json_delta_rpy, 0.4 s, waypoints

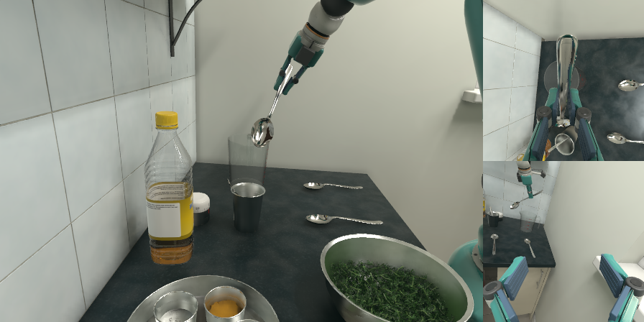R 419 -78 1173, 34 94 -7, 88 -29 37, 96. L 412 566 1138, 36 43 -83, 8 -90 -43, 13. Camera -408 593 1213, 94 8 -33, 10 -99 3

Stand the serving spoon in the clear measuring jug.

{"right": {"position": {"x": 0.4, "y": 0.1, "z": -0.2}}, "left": {"position": {"x": 21.9, "y": 60.2, "z": 48.2}, "rotation": {"roll": -10.1, "pitch": -16.9, "yaw": 21.8}, "grip": 0.00}}
